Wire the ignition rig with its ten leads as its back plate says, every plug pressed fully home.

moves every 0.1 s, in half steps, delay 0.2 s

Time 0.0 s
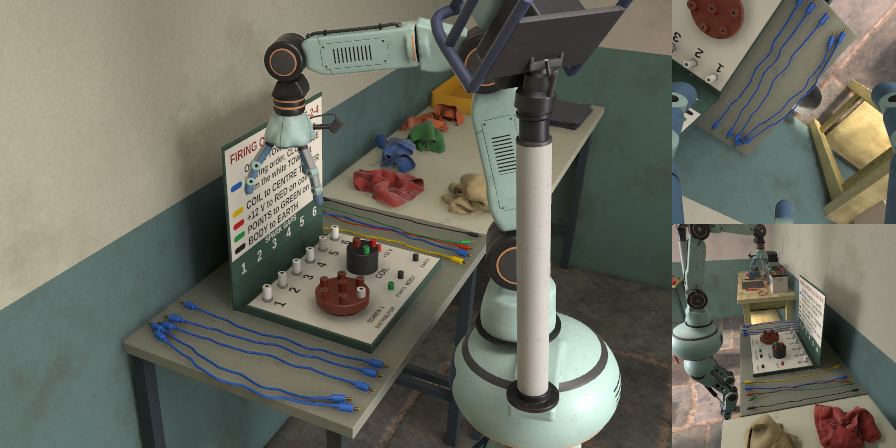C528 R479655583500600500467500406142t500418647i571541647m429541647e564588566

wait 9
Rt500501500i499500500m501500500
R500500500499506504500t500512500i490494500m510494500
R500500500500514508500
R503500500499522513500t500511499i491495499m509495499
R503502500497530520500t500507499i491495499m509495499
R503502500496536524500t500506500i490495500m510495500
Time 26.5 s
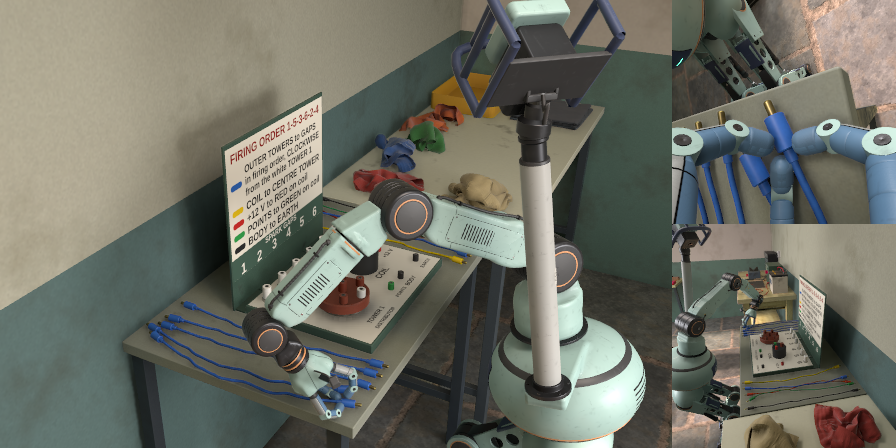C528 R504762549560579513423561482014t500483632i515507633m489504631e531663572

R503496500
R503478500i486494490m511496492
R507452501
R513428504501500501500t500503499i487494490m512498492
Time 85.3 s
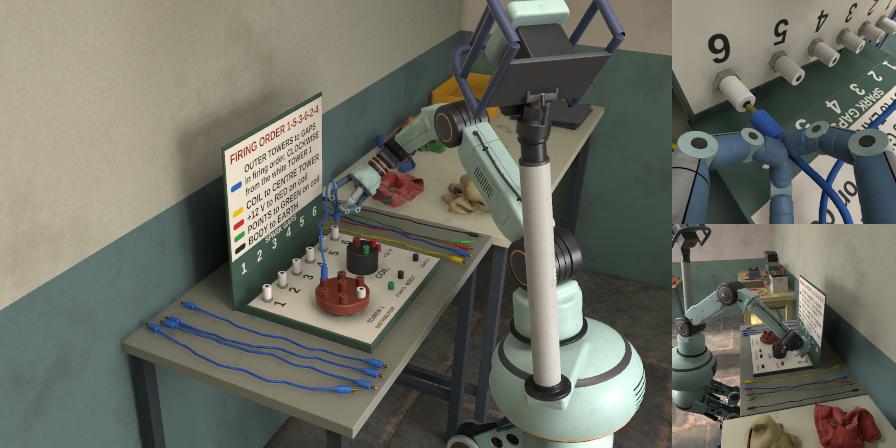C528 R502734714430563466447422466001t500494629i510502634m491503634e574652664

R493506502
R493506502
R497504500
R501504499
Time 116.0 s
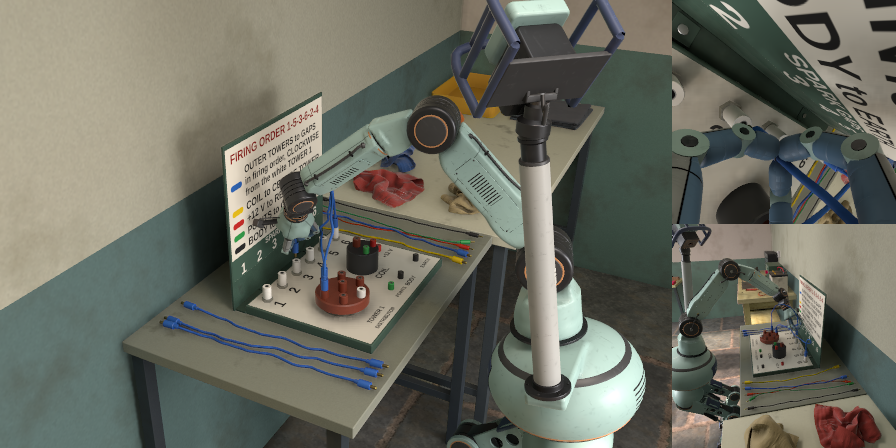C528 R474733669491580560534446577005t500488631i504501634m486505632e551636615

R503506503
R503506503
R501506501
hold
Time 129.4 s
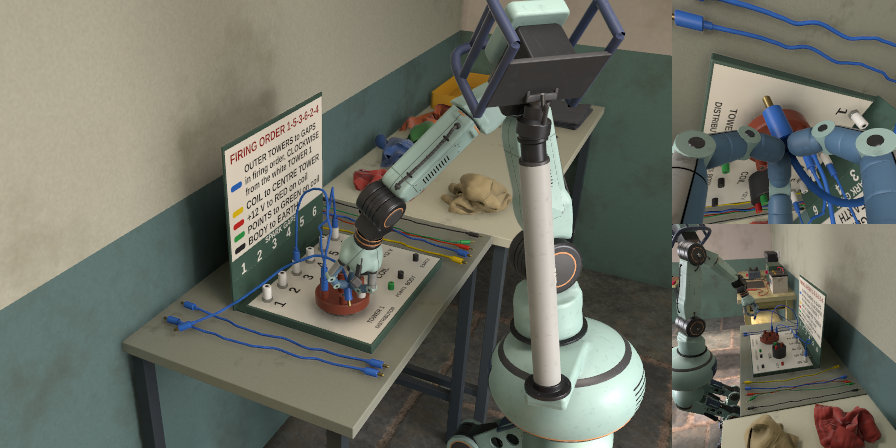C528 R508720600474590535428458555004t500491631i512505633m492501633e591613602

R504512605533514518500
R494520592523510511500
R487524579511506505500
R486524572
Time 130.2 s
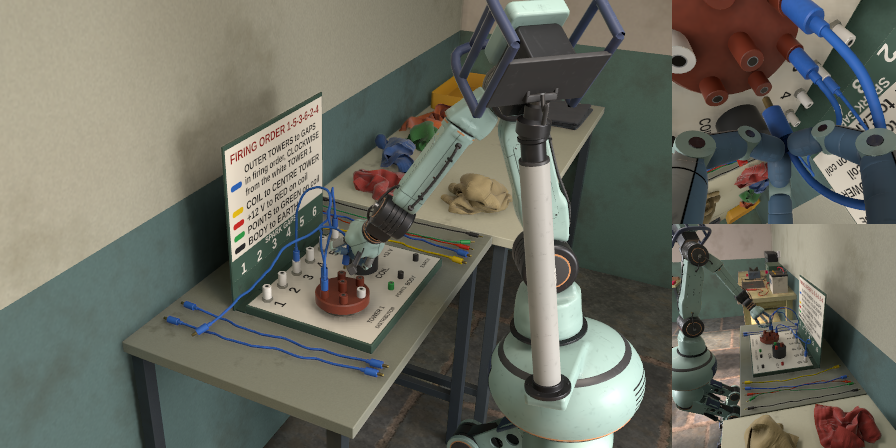C528 R508724639465569563447430547004t500492631i512505633m492501633e585615604

hold
hold
hold
hold
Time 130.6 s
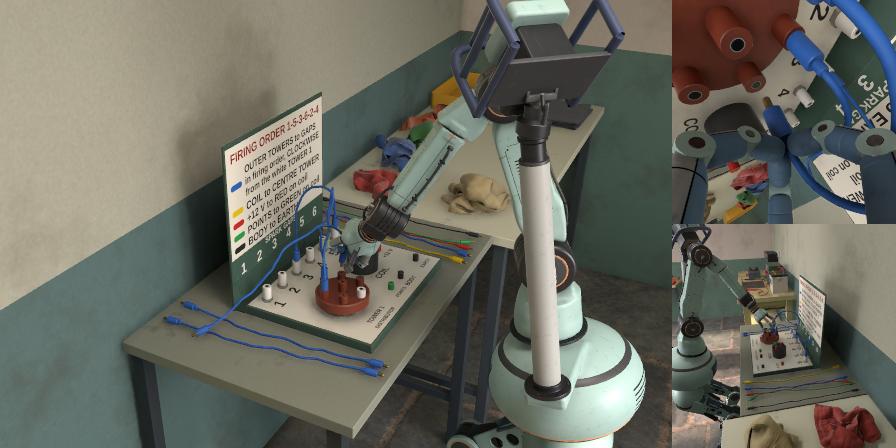C528 R506727646465568564447429546004t500492631i512505633m492501633e582616605

R501510496493500502500
R503518491486500503500
R503514494
R500508500494500500500
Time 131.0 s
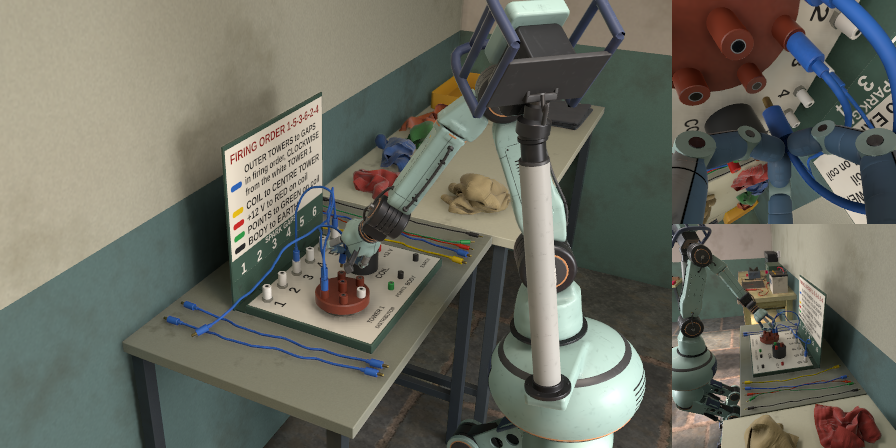C528 R506728646465569563447430548004t500492631i512505633m492501633e582616605

R499506504
R499506507
R499506507
R500506506
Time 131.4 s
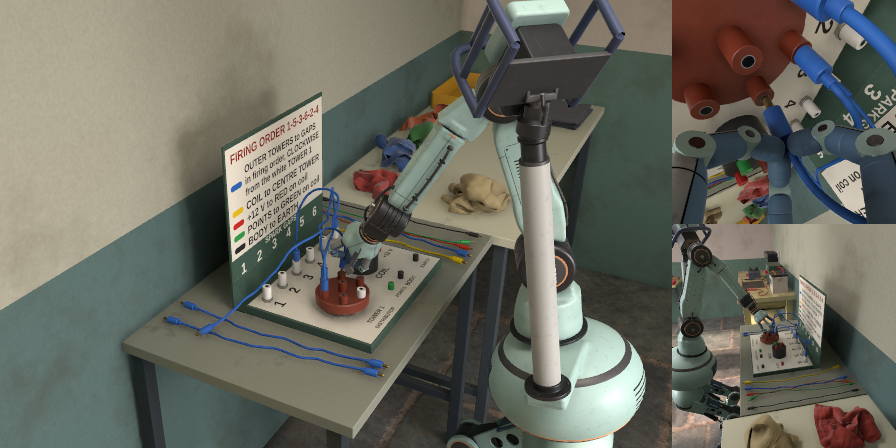C528 R507731646464572559448432551004t500492631i512505633m492501633e582616605

R500506503
R500506500
R500506497i482491486
hold
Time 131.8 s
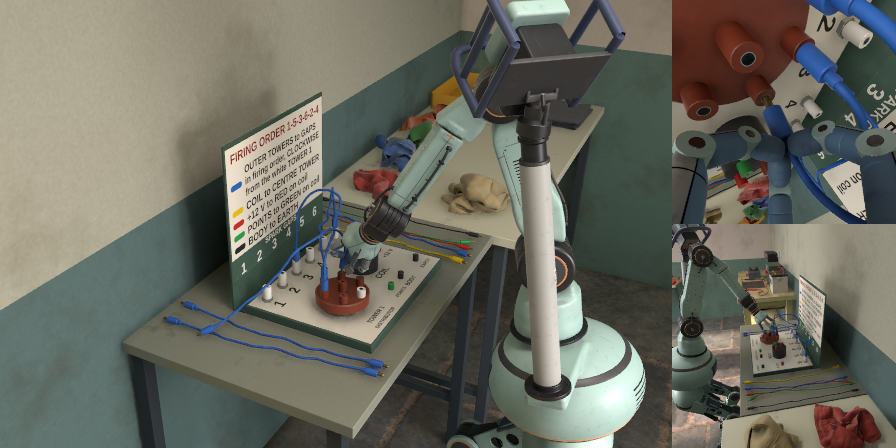C528 R507732647464572559448432551004t500492631i512505633m492501633e581616606

hold
R500504500
hold
hold
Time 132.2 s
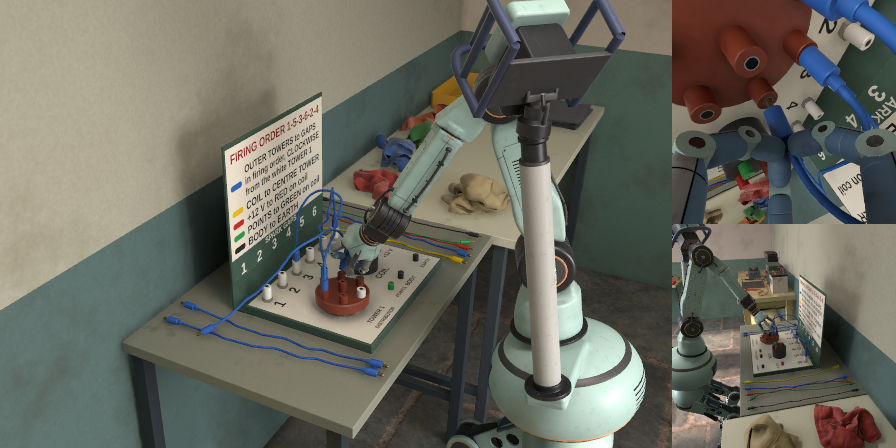C528 R507732646464572559448432551004t500492631i512506633m492501633e580616606

hold
hold
hold
hold
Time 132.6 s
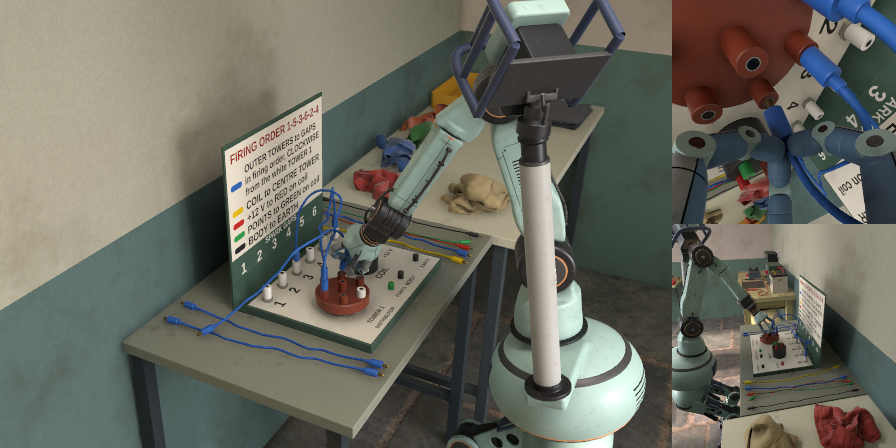C528 R507732646464572559448432551004t500492631i511506633m492501633e580616606

R489502495504500496500
R481504490508500494500
R486508492507500496500
R493512499
R499514501
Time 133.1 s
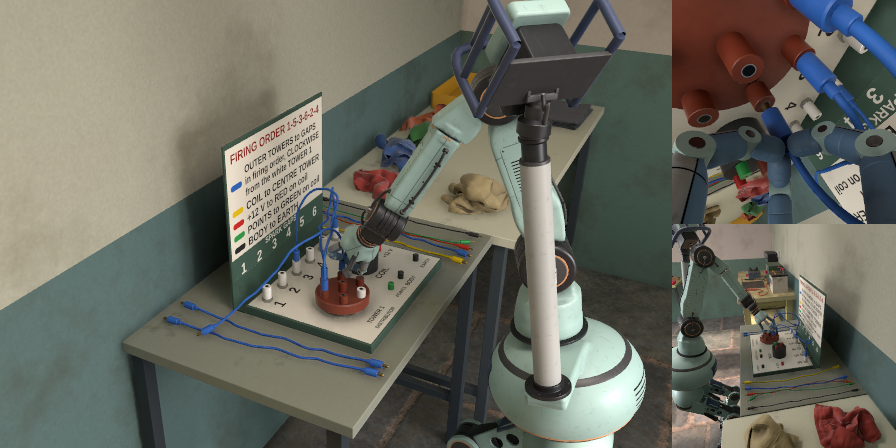C528 R505732645466571561446432550004t500492631i512505634m492500633e578617605

R499516501
R499518501
R499520501m520492485
R497522503
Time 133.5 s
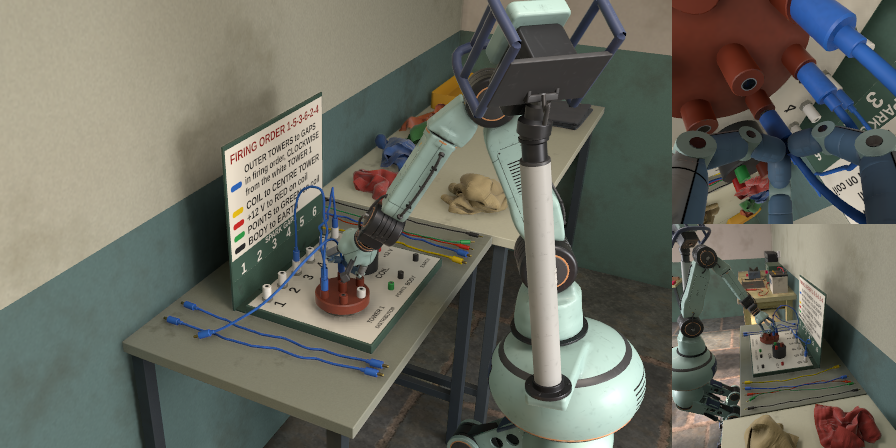C528 R505734644466571562446431549004t500492631i511506634m491501633e576618605

R497520503
R497520503
hold
hold
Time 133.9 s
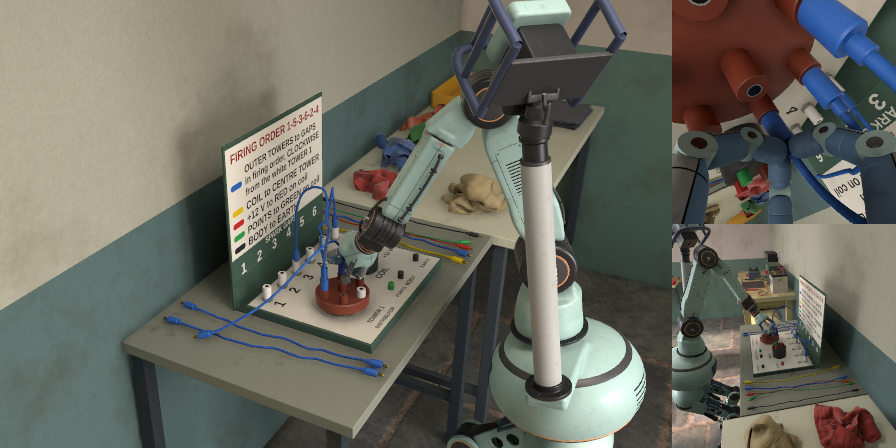C528 R505735644466571562446431549003t500493630i510507633m490501633e574619605

hold
hold
R496506504
R496496504
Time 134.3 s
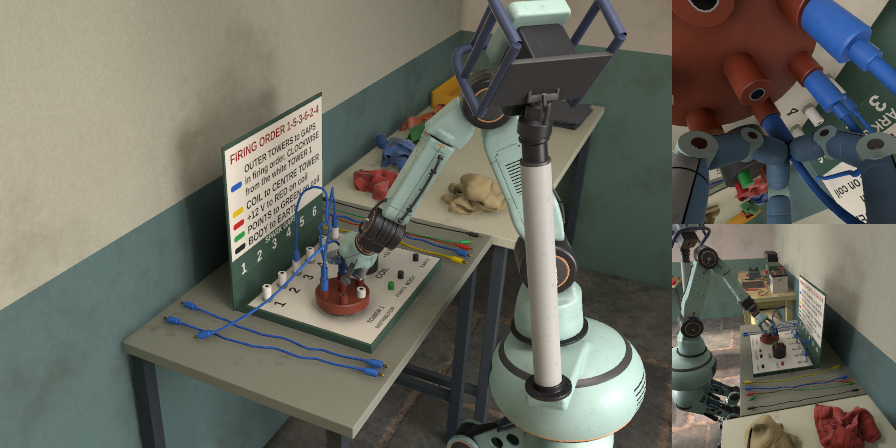C528 R505735644466571562446431548003t500494630i509509633m490500632e574619605

R496496504
R499498504
Rm520496487
hold
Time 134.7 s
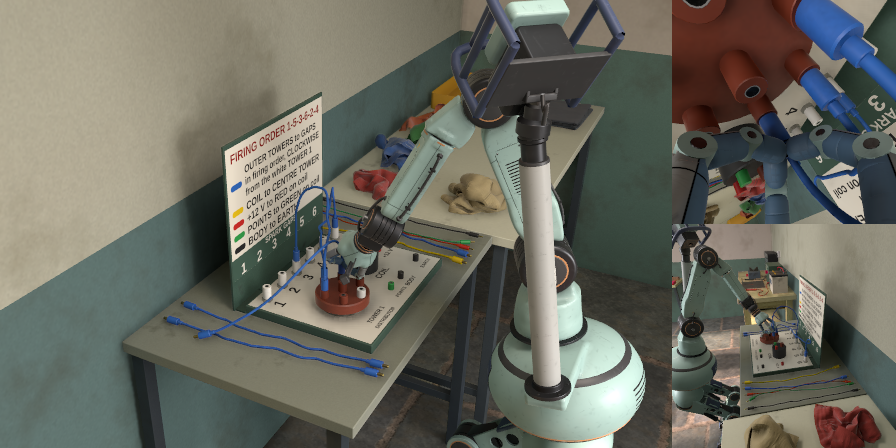C528 R505735644466571562445432549002t500493630i508506633m491498631e575619605

Rm519495487
Rt500504496i490493490m514498491
Rt500496500i499499496m503504498
Rt500490502i506503499m494509501
Ri507503500m493510502
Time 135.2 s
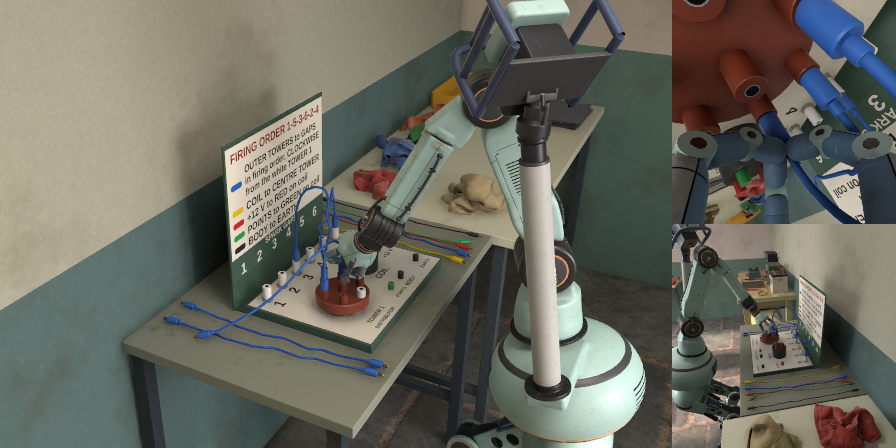C528 R505735644466571562445432549002t500493630i508506633m491498631e575619605

Ri507503501m494509502
R499500501t500497501i504502501m497506501
Ri501501500m499503500
Rm500501500
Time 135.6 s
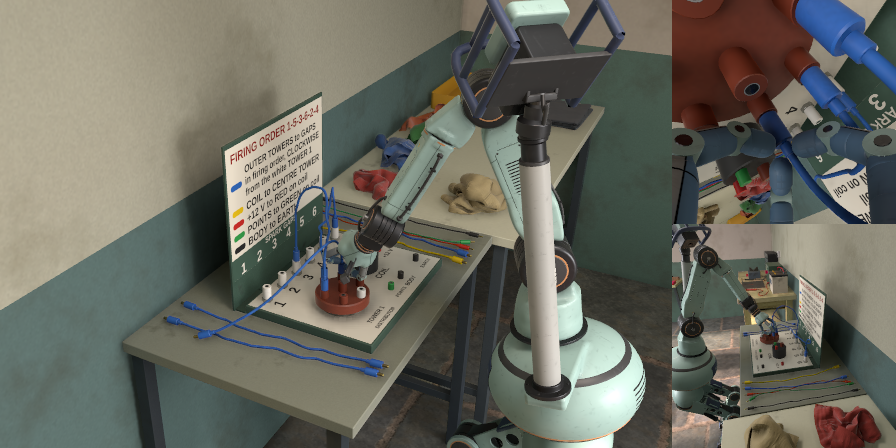C528 R505735645466571562446432549017t500484632i514508632m485506632e575619605

hold
hold
R508492486t500496500i503502500m497502500
R518484470
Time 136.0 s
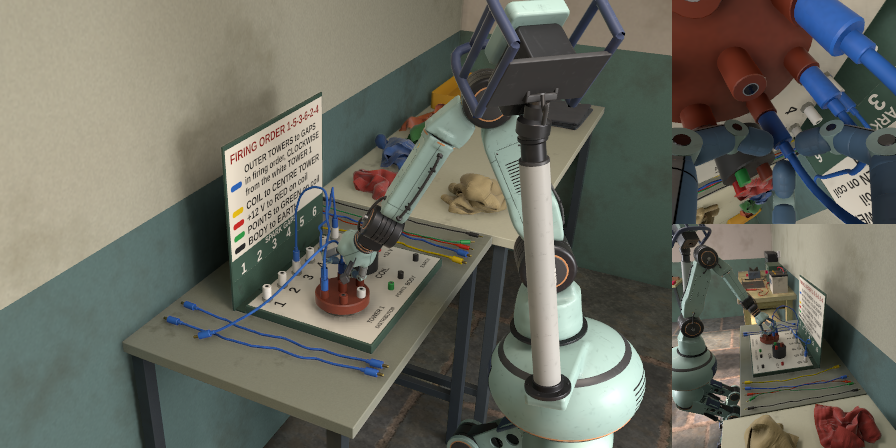C528 R504735645466571562446432549020t500482632i515509632m485509632e575619605

R526470447
R529458430500502500500
R521444415494508506500
R511438408487518513500
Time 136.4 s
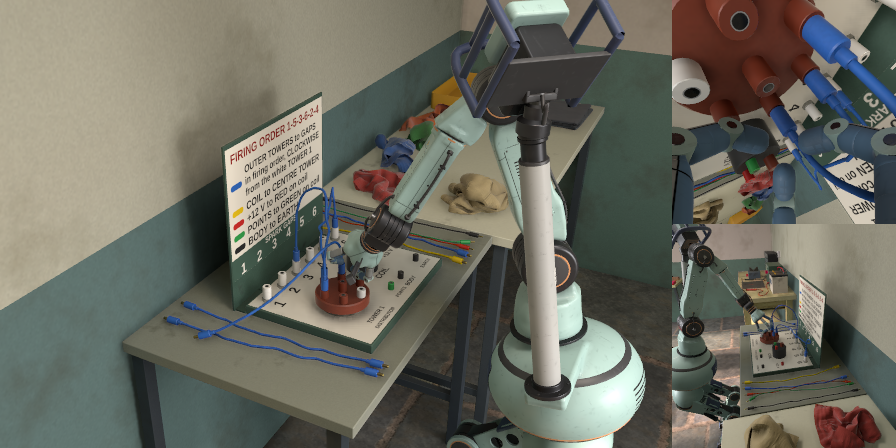C528 R509730637466571562446431549026t500478632i518511632m482511632e580616604

R482444421481528523500
R450454440474536530500
R427466457471540533500
R420472464468540533500
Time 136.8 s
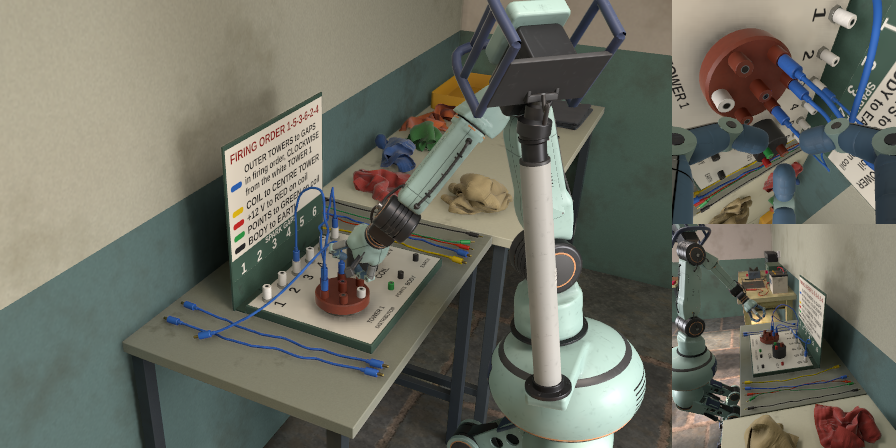C528 R508718619466573560463431563027t500478632i518511632m482511632e590613602

R418480470468540533500
R418486476467538532500
R418496479465536530500
R416504480462538530500
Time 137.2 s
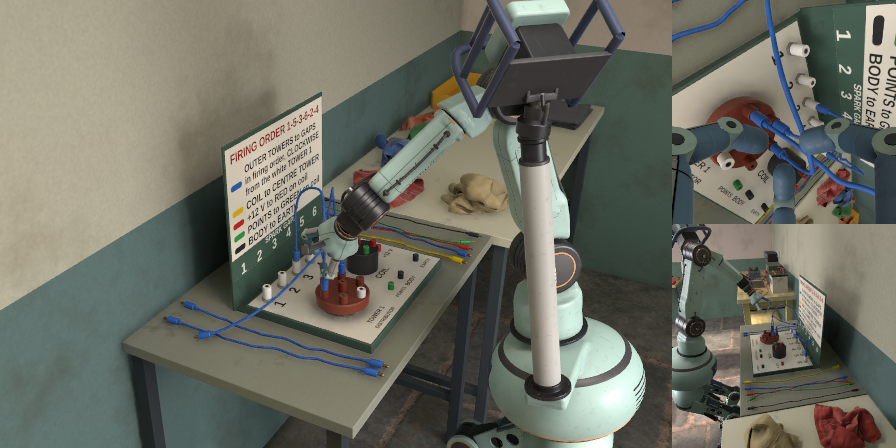C528 R493713612465577553497442582027t500478632i518511632m482511632e583615600

R418512484462538530500
R422516488461536529500
R425518488459536525500
R426522490458536523500
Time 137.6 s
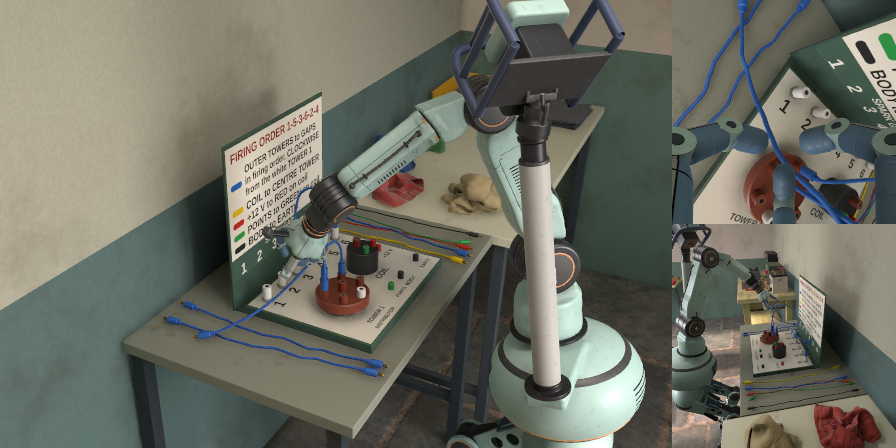C528 R473714607461583541536473589027t500478632i518511632m482511632e573619598

R425526491457536525500
R426528493455534523500
R429530495454534519500
R432532498452534518500
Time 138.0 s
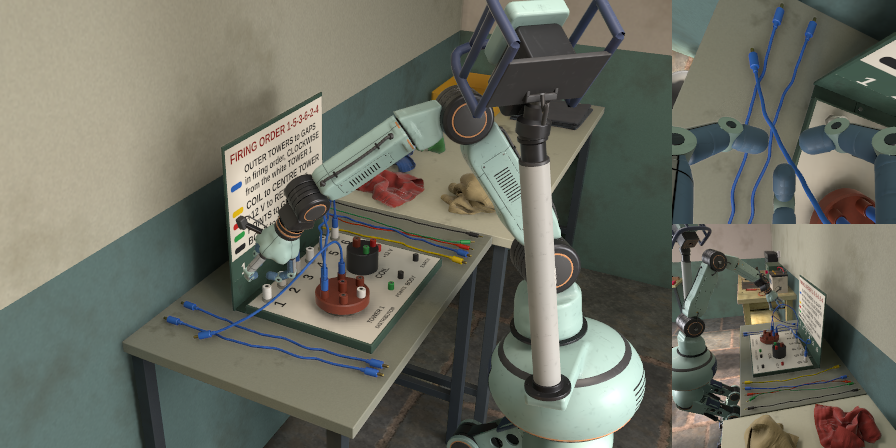C528 R458719605456586527559504581027t500478632i518511632m482511632e562625599

R435536501452532515500
R438540504451532513500
R444544507449530512500
R446550512448530511500
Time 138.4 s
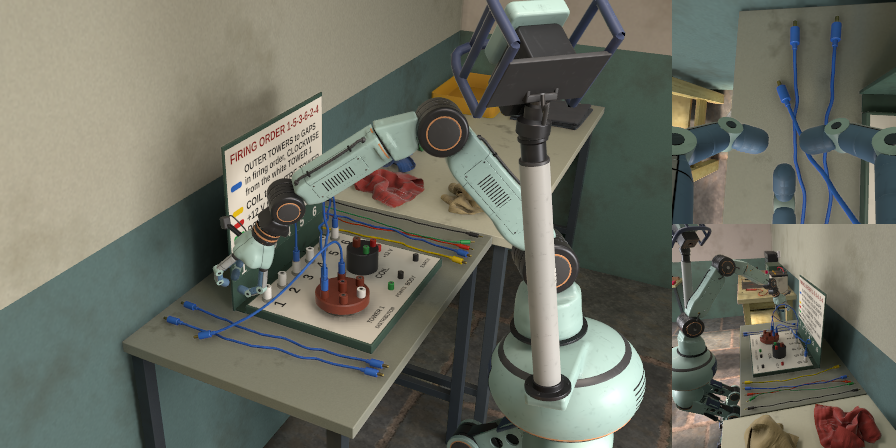C528 R442727603450586507575540552027t500478632i518511632m482511632e552632601

R448560516449528509500
R452570518455524506500
R465574513470516505500
R480576509486506503500
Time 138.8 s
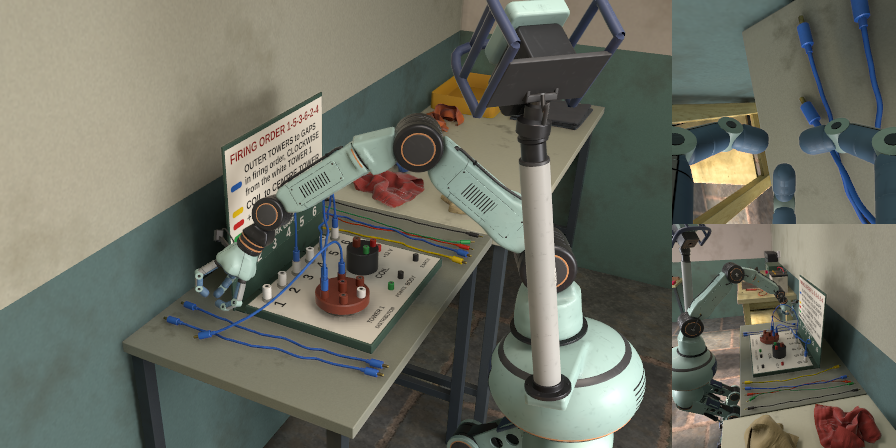C528 R431736605444582489580557520027t500478632i518511632m482511632e542642607

R496562504
R504544501
R506522497500500500500
hold
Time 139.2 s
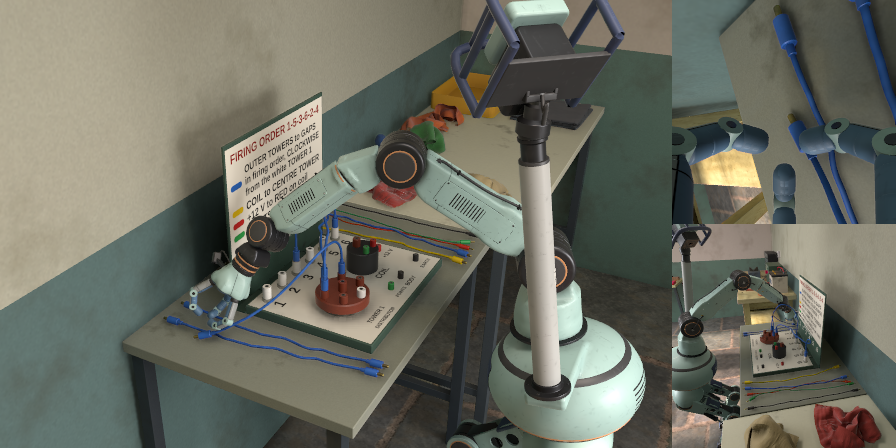C528 R426752607441579481579561506027t500478632i518511632m482511632e535653610

hold
hold
R503514494502500507500
R506528491506502514500
R507534496506502511500
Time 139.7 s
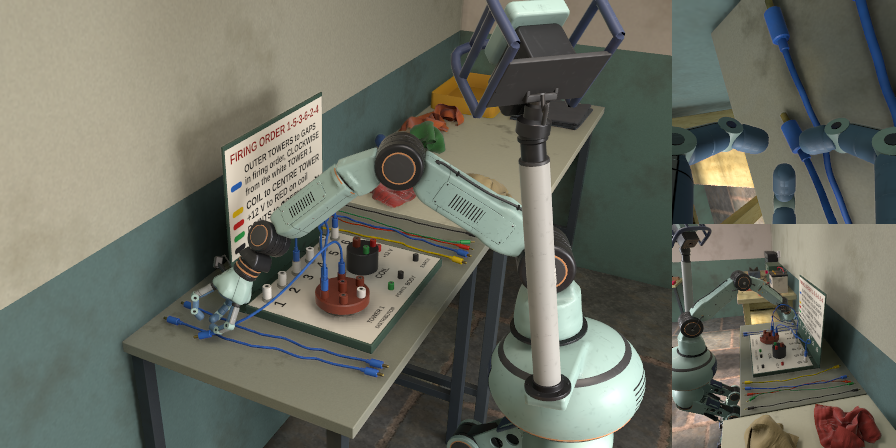C528 R426754607441579481579561505027t500478632i518511632m482511632e534654610

R504532499
R501520501501500501500
R500506500
hold
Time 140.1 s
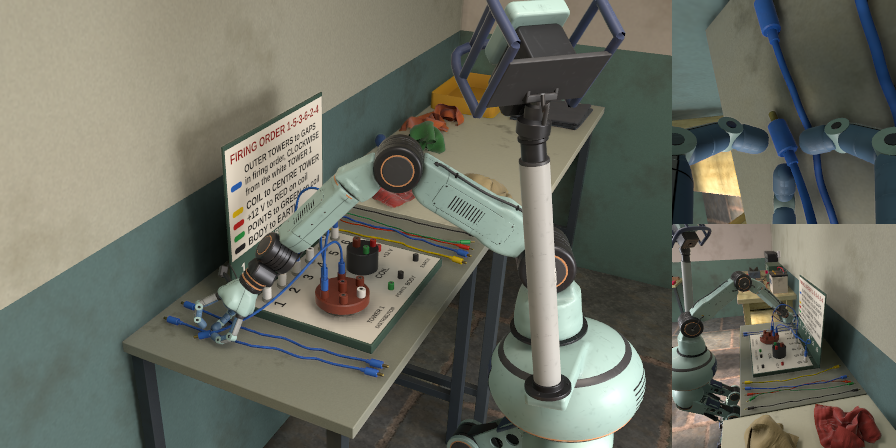C528 R427759606436575484575566507027t500478632i518511632m482511632e533656610

Ri501502502
Rt500505500i497500502m504497500
R499504499i497499501
Rt500505500i496499501m504497500
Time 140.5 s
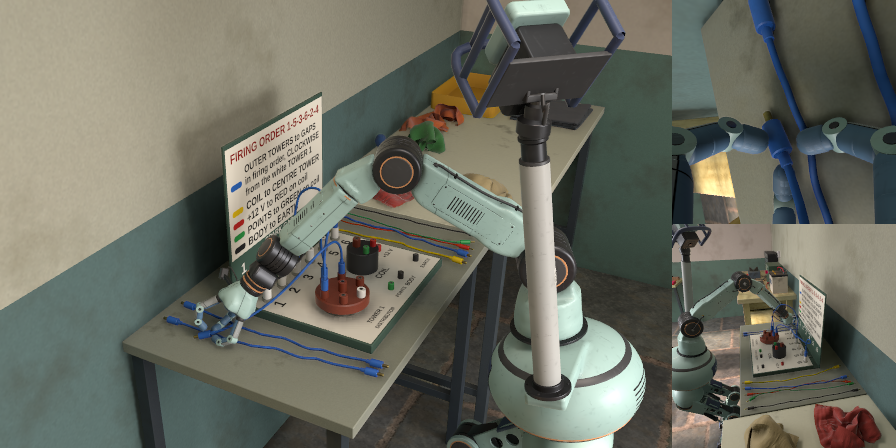C528 R427761606435575485575566507026t500478632i518509631m482511632e533656609

R499506499t500504500i496499501m504498500
Rt500498500i496499501m504498500
R497506500i495500500m504498500
Rt500499500i499502500m501500499
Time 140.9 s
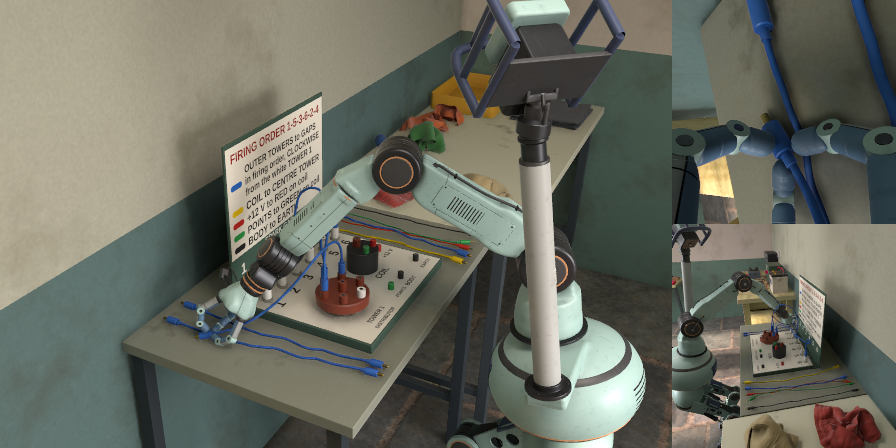C528 R427761606435575485575566507016t500484632i514506632m486508633e533656609

Rt500507497i493499496m506497495
Rt500512494i488496491m512493490
Rt500515491i484493487m517490486
Rt500511494i485494489m515492488
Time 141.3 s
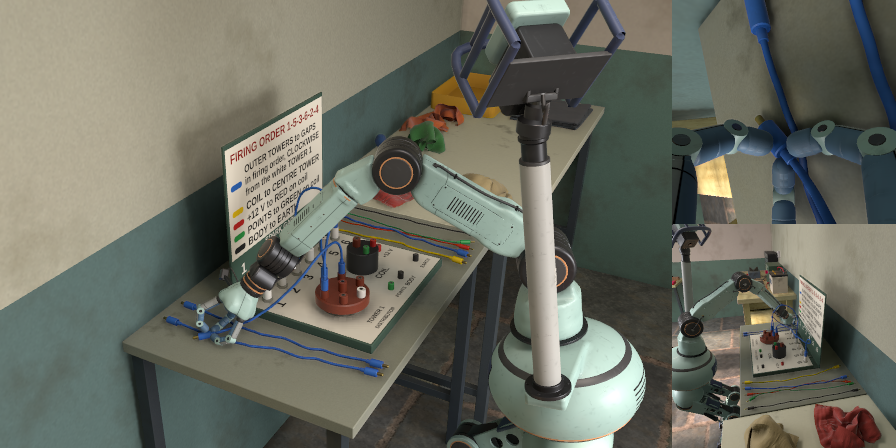C528 R427761606435575485575566507014t500482632i512505632m488507633e532656609

R499504499i484493488m516492487
Rt500505499i484494488m516494488
Ri483494488
Rt500505499m517493487
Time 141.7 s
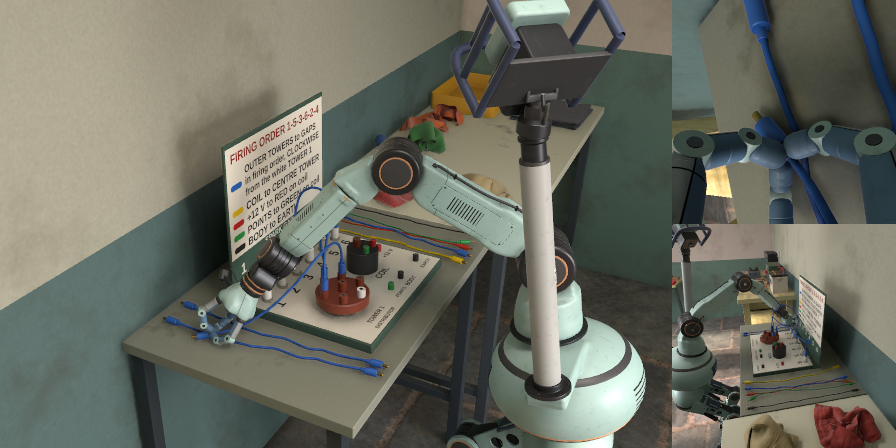C528 R427762606435575485575566507003t500493626i511503631m490503631e532657609

hold
hold
Rt500506498i482493486m518493486
hold
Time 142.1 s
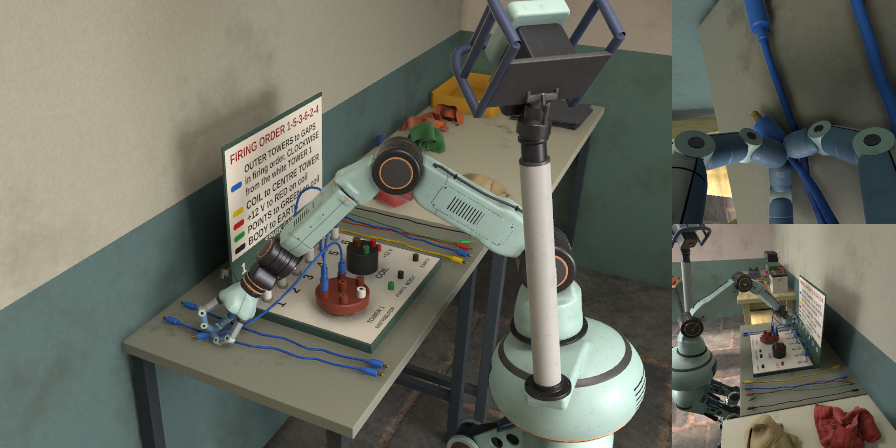C528 R428761606435575485575566507003t500493627i511503631m490503632e532656609

hold
hold
R497484500
R497464500
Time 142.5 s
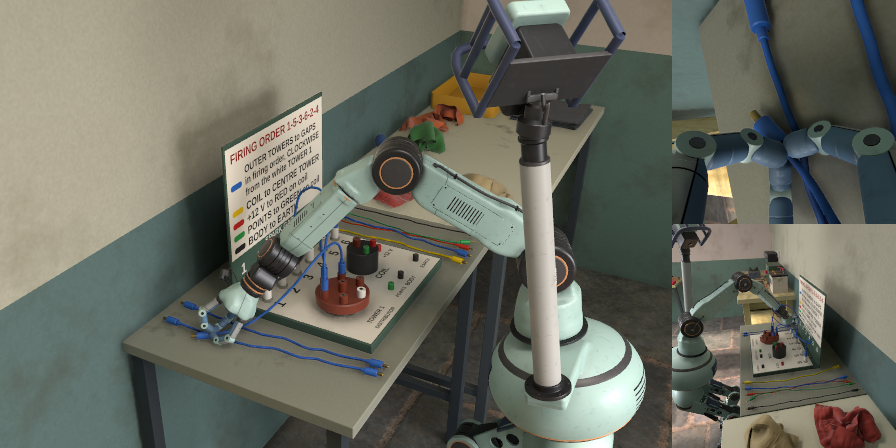C528 R428761606435575485575566507003t500494627i510503632m490503632e532656609

R501442501506498497500
R509432503510496493500
R513438504517492488500i483493487m518493486
R513460504521490484500
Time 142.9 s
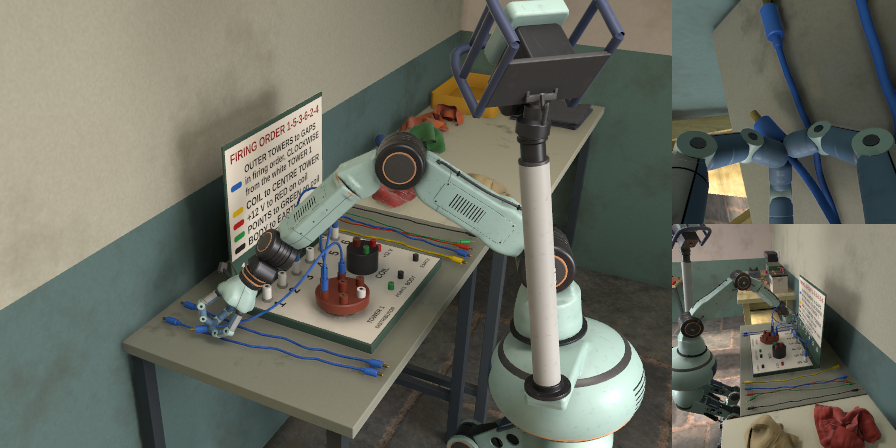C528 R427757606436575485575566507002t500494627i510503632m490503633e535652609

R510470507525490483500
R514466511531488477500
R520460514539482471500
R524454515543478467500
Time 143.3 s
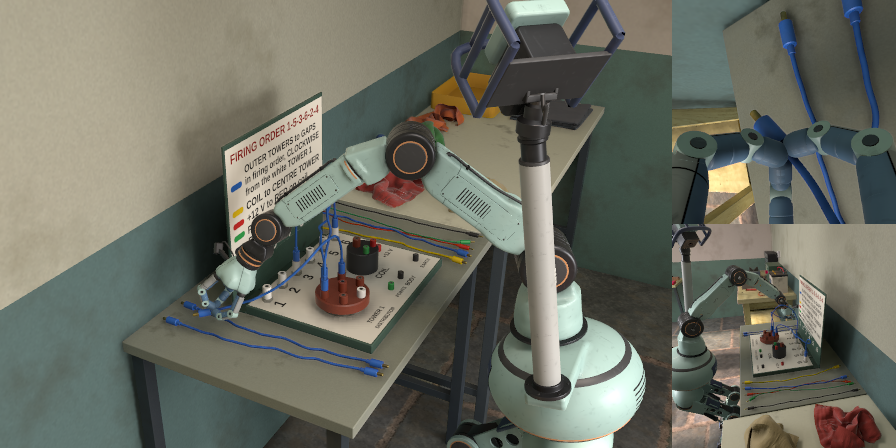C528 R430745607444582492580557520002t500494628i510503633m490503633e539647607

R527452518546476464500
R530454521543474461500
R533454524542472460500
R536460529539470460500
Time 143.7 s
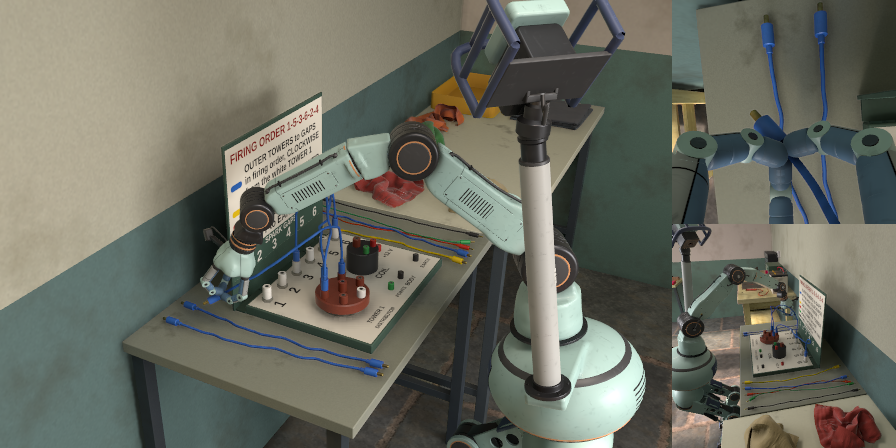C528 R436736611465593513585525547002t500494628i510503633m490503633e539646602

R540464531536468460500
R546468539536466457500
R546474545535464458500
R546478550532464458500
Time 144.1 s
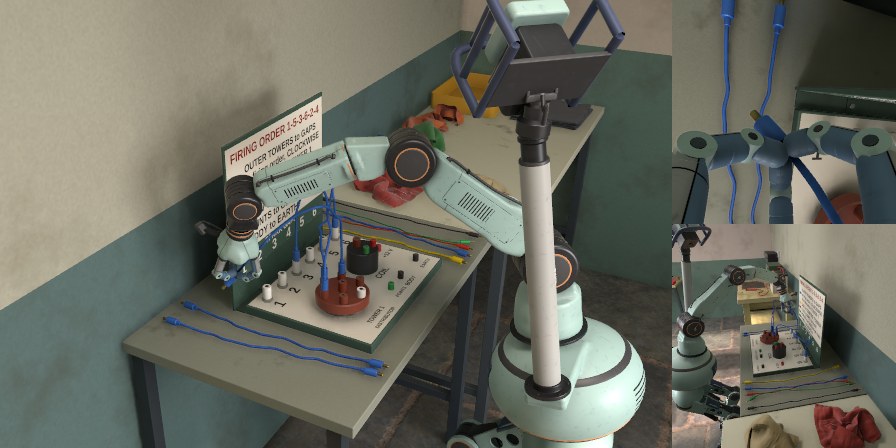C528 R444726618487593536573485566002t500494628i510503633m490503633e537648599

R548480557528462457500
R548484566526462456500
R546490570525462457500
R544500579522460463500
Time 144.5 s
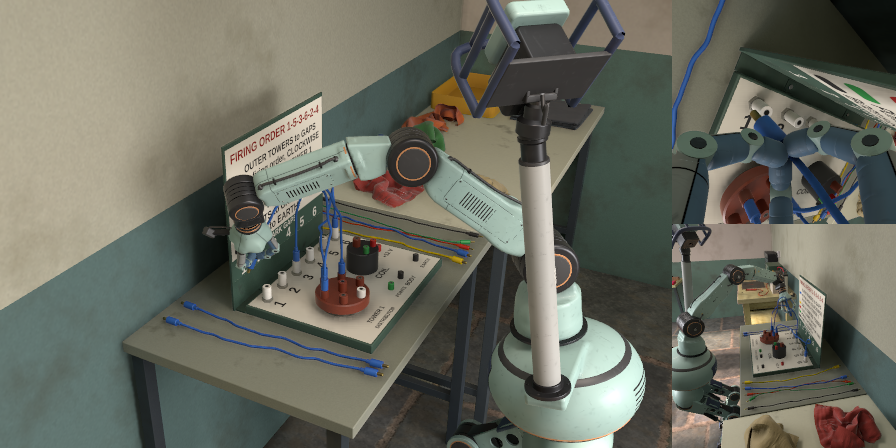C528 R455720629502583555543450575002t500494628i510503633m490503633e538646599

R542510588519460466500
R531532574514470474500
R518556548505486486500
R507562521501496496500
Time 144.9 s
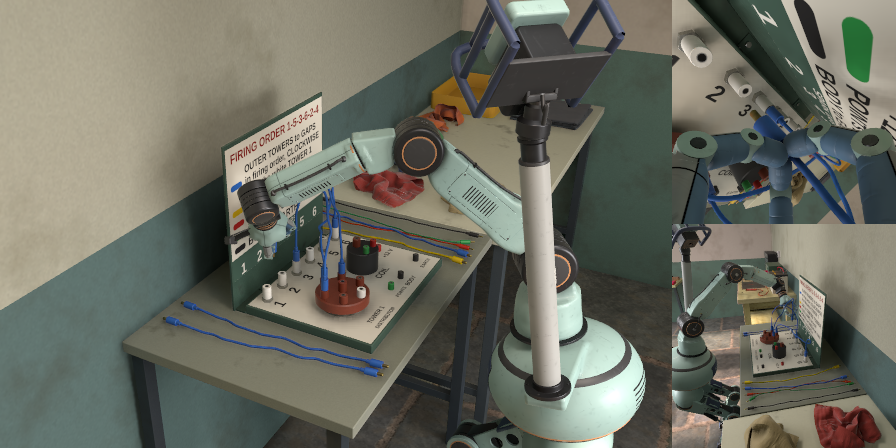C528 R465720647506572569504430572002t500494628i510503633m490503633e542642603

R503550506
R500532500
R500514500
hold
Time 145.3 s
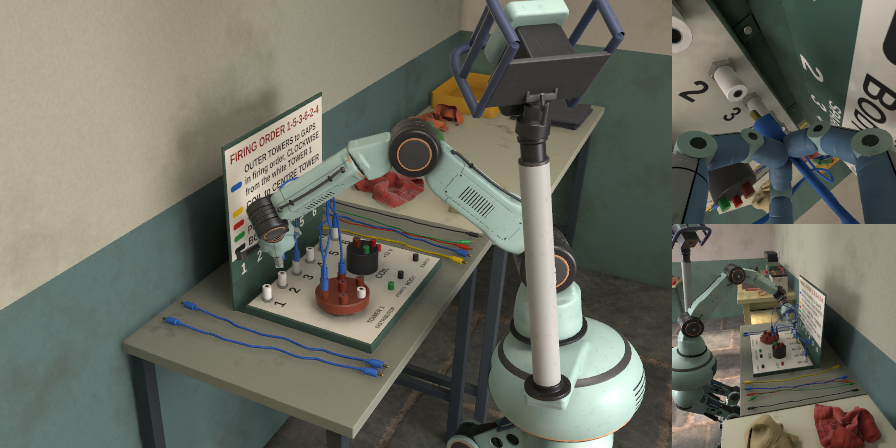C528 R467731654505569572495428570002t500494628i510503633m490503633e540645605

hold
hold
hold
hold
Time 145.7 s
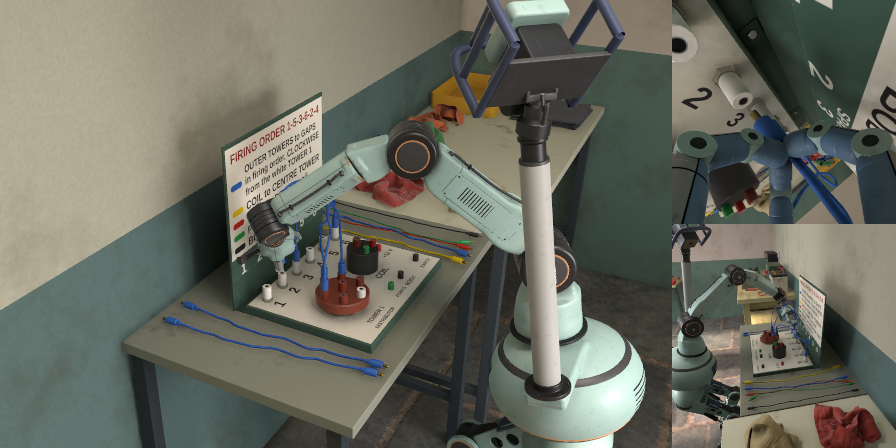C528 R467733654505570572495428570002t500494628i510503633m490503633e539646605

hold
hold
R501504499501500504500
R504508496504500507500
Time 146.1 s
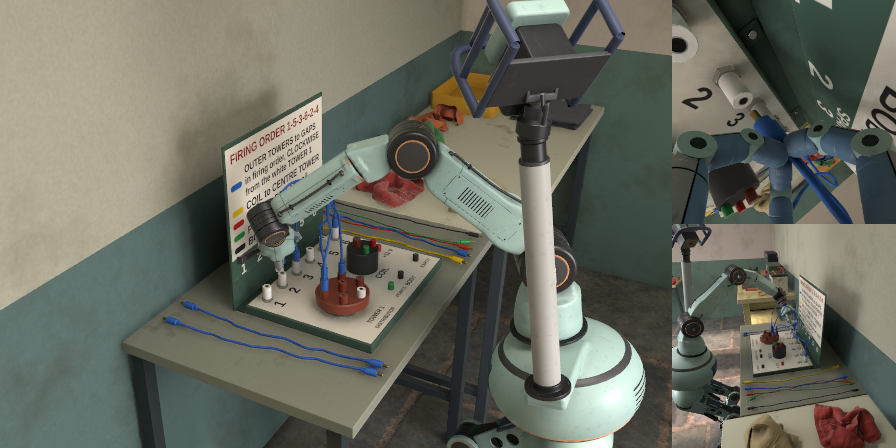C528 R467733654505570572495429570002t500494628i510503633m490503633e539646605

R504510496504500510500
R503510494503500508500
hold
R501502499501500501500
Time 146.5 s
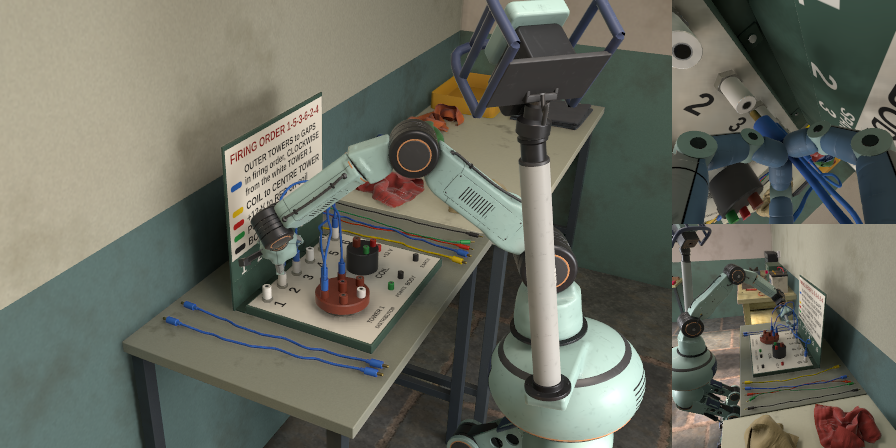C528 R468734653501568573499427568002t500494628i510503633m490503633e540645605

hold
hold
hold
R496500496
R493502493
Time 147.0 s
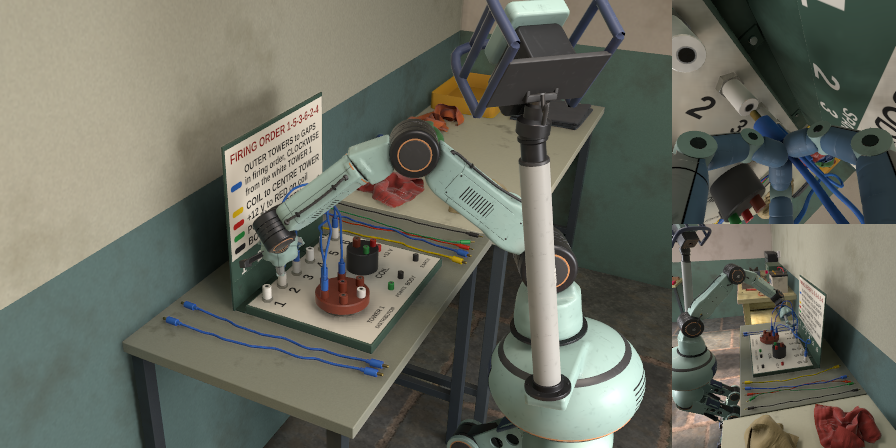C528 R468735653501567574500426567002t500494628i510503633m490503633e540645605

R496504496
R501504501
R503504506
R503504506
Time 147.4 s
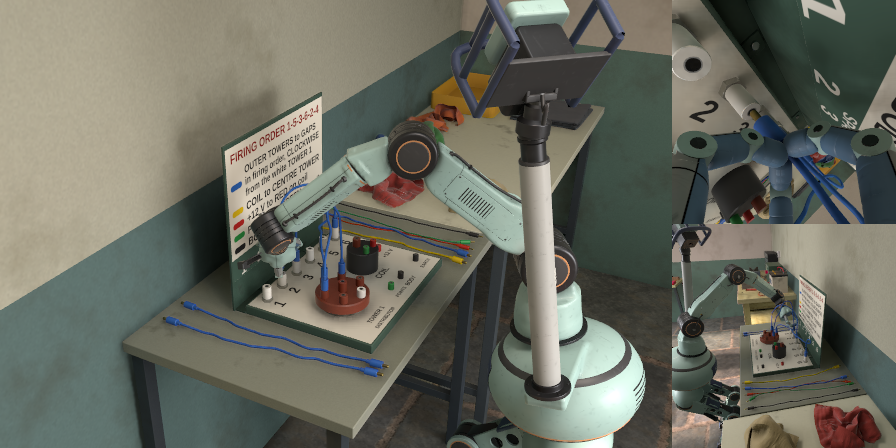C528 R467735652501567574500426567002t500494628i510503633m490503633e539645604

R504506504
R504506504
R503506503
R500506500
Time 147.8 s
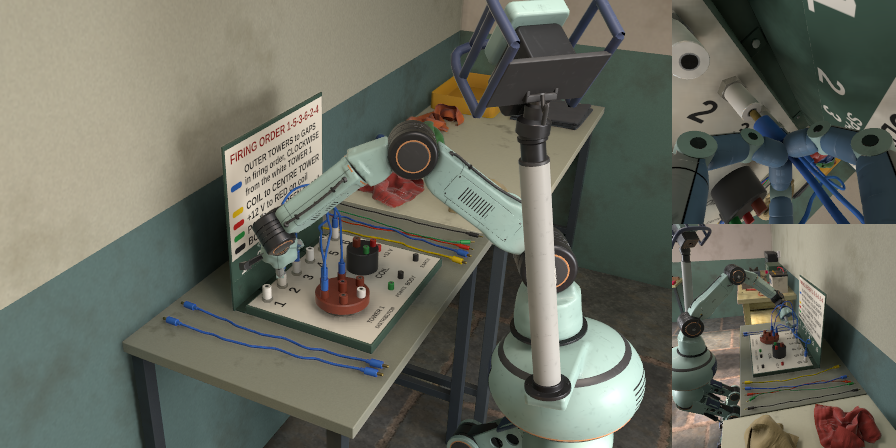C528 R468737653501567574500426567002t500494628i510503633m490503633e539646605

R499504499
R497504497
hold
hold
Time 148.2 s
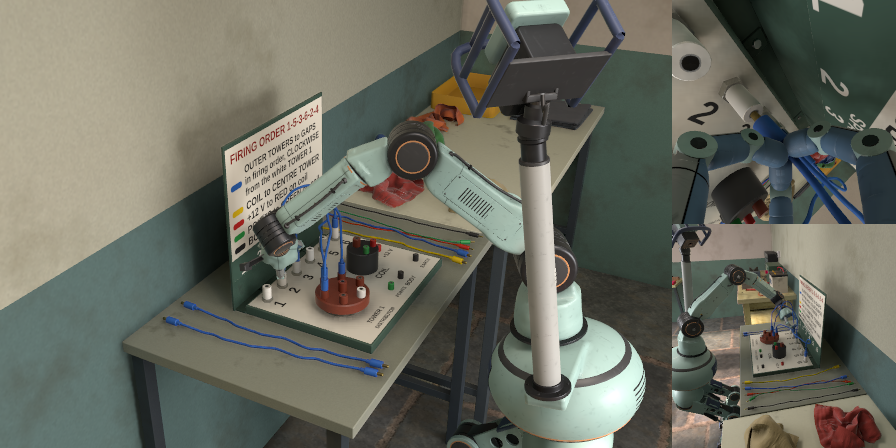C528 R468737653501567574500426567002t500494628i510503633m490503633e539646605

hold
R500510500
R500514500
R500518500
R500516500
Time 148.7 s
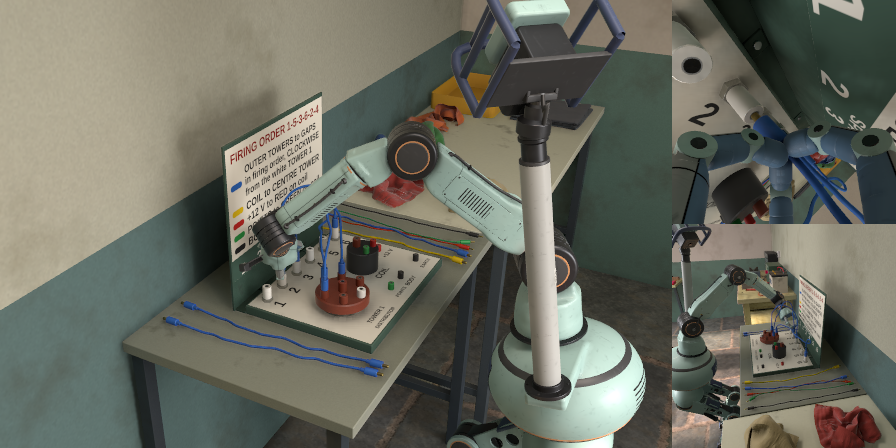C528 R468738653501567574500426567002t500495628i510503633m490503633e539646605

R500520500
R500522500
R499524501
R499522501
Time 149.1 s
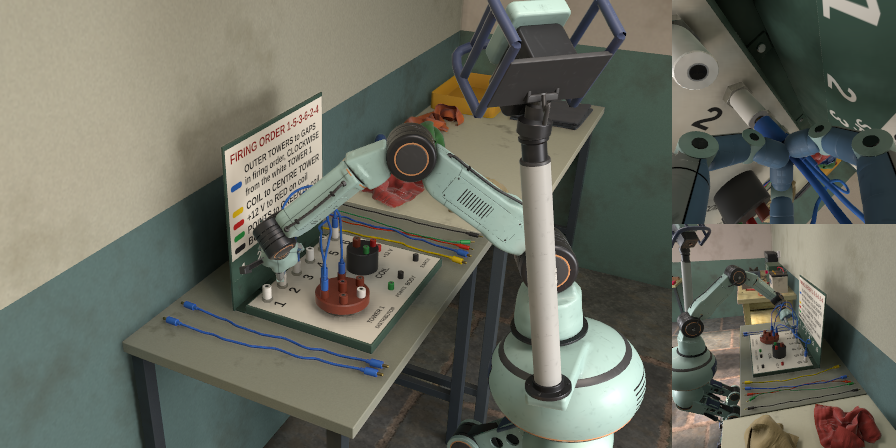C528 R468739653500567574500426567002t500495627i510504633m490504633e538647605

R500522503
hold
hold
R499506504
